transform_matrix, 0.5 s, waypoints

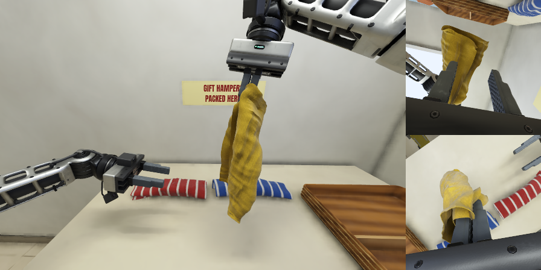R 428 -87 408, -18 25 -95, 39 91 17, 2. L 438 109 217, -3 -98 -17, 100 -3 0, 45. Base. Head 0 20. Camera 133 0 448, 94 0 -34, 0 -100 0
right matrix: -0.905 0.386 -0.180 0.428 0.337 0.907 0.251 -0.087 0.260 0.167 -0.951 0.408; gripper: 0.002
left matrix: 0.006 0.999 -0.034 0.438 0.171 -0.035 -0.985 0.109 -0.985 0.000 -0.171 0.217; gripper: 0.045
base: 0.000 0.000 0.000
head: -0.001 0.351

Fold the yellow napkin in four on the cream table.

right matrix: -0.961 0.133 -0.241 0.426 0.086 0.977 0.196 -0.086 0.261 0.168 -0.951 0.406; gripper: 0.000
left matrix: 0.006 0.999 -0.034 0.439 0.171 -0.035 -0.985 0.109 -0.985 0.000 -0.171 0.217
